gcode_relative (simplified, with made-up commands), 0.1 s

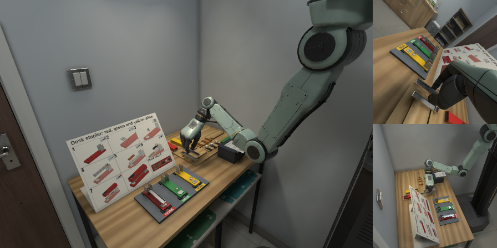R 570 32 856, 18 2 -98, 4 100 3, 4, tips 19 39 149, 22 70 151, 8 54 76, -13 52 67. Base. Camera -30 630 1383, 66 -63 -41, -70 -71 -2

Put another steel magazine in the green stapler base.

G91 G1 X-11.1 Y25.2 Z5.0 A0.0 B0.0 C0.0 S0.0
M100 (thumb) 1.0 1.2 0.1
M100 (index) 0.9 -1.5 -0.7
